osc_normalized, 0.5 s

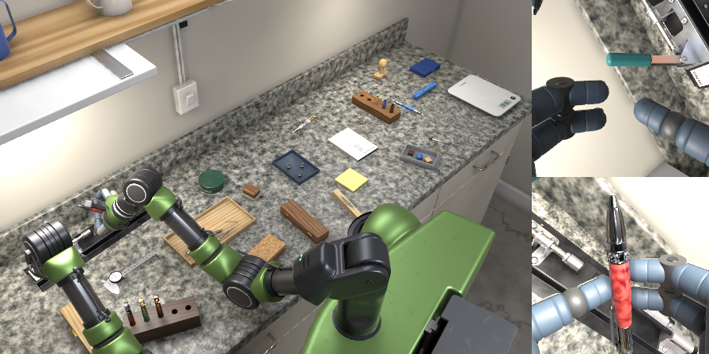R 829 -113 149, 85 -6 -52, 31 -74 60, 7, tips 0 -12 128, 12 12 130, -12 12 130. L 819 37 177, 71 -48 -51, -14 61 -78, 18, tips 0 18 130, 12 -17 131, -12 -17 131. Base. Camera -104 412 1206, 42 -58 -70, -81 -58 -1

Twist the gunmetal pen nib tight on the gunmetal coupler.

[0.043, 0.057, 0.108, -0.258, -0.235, 0.430, 1.00, 0.000, -0.007, 0.004, 0.000, 0.000, 0.000, 0.000, 0.000, 0.000, -0.025, -0.108, 0.025, -0.503, 0.227, 0.071, 0.71, 0.000, 0.000, 0.000, 0.000, 0.000, 0.000, 0.000, 0.000, 0.000, 0.000, 0.000, 0.000]
